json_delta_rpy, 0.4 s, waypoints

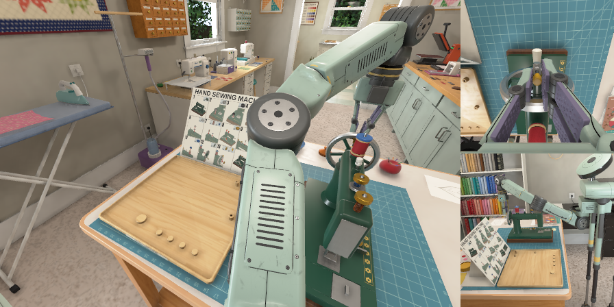R 812 -44 240, 0 0 -100, 0 -100 0, 11. Base. Head 29 34. Camera 234 42 493, 72 39 -57, 48 -88 0

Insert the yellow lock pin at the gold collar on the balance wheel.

{"arm": {"position": {"x": -0.1, "y": 0.0, "z": -11.1}, "grip": 0.06}}
